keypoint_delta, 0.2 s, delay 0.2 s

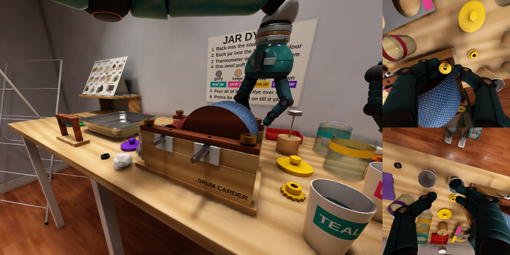R 224 33 114, -4 100 2, -98 -4 22, 36, tips 0 -27 145, 12 26 146, -12 26 147. L 157 72 316, -1 100 5, 62 5 -78, 28, tips 0 23 145, 12 -22 146, -12 -22 146. Base. Head 30 17. Camera 1082, 0 30 96, 100 0 0

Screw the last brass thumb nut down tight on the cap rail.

R500500500t500500500i500500500m500500500 L500500500499501505501501495t500496500i500505500m500505500 B500500500
